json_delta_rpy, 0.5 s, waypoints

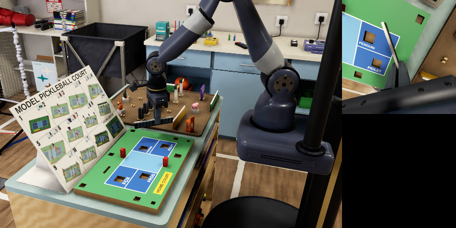R 475 101 97, 0 -1 -100, 61 -79 1, 3. Base. Camera 120 1118 656, 25 -86 -44, -96 -29 1

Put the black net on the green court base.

{"arm": {"position": {"x": -20.6, "y": 144.3, "z": 5.8}, "rotation": {"roll": 0.4, "pitch": 0.1, "yaw": -34.0}, "grip": 0.00}}
